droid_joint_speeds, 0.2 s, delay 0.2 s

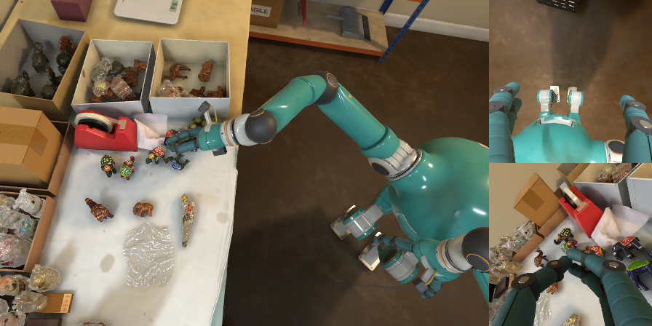R joints 31 119 32 79 -115 71 4, 669 -624 130, 63 -58 -52, -76 -34 -55, 0, tips 0 -6 145, 12 4 146, -12 4 147. L joints 167 35 -63 80 -59 115 3, 436 -56 131, 0 0 -100, 0 -100 0, 126, tips 0 75 145, 12 -74 147, -12 -74 147. Torso joints 90. Camera 830 -296 825, -35 -24 -91, -75 65 12

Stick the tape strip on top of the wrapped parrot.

[-0.06, 0.28, 0.04, 0.24, 0.45, 0.21, 0.29, 1.00, 0.000, 0.000, 0.000, 0.000, 0.000, 0.000, 0.000, 0.000, 0.000, 0.00, 0.00, 0.00, 0.01, 0.00, 0.00, 0.00, 0.00, 0.000, 0.000, 0.000, 0.000, 0.000, 0.000, 0.000, 0.000, 0.000, 0.000]
